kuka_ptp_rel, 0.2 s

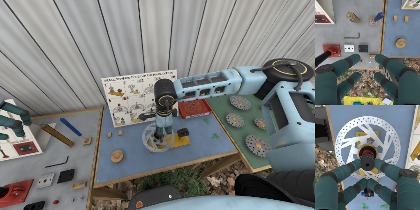R joints 97 39 -102 122 -89 81 -96, 369 -90 930, 0 0 -100, 100 -3 0, 16, tips 18 -15 130, 19 17 131, -19 5 127, -19 -6 127. L joints 148 81 -124 117 -72 107 -53, 369 352 1098, 0 0 -100, 0 -100 0, 24, tips 19 20 131, 19 -20 131, -19 -20 131, -19 20 131. Torso joints 687. Base. Camera 129 -15 1384, 64 -14 -76, -21 -98 0

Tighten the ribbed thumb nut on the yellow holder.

R: PTP_REL {A1 0.02, A2 -0.04, A3 0.03, A4 0.00, A5 0.10, A6 0.09, A7 1.48}
R: GRIP(0.0)
R: SET_thumb({thumb_x 0.0, thumb_y 0.8, thumb_z -0.6})
R: SET_index({index_x 0.0, index_y -1.6, index_z -1.4})
R: SET_middle({middle_x 0.0, middle_y 0.2, middle_z 0.9})
R: SET_ring({ring_x 0.0, ring_y 0.1, ring_z 1.3})
L: GRIP(23.8)
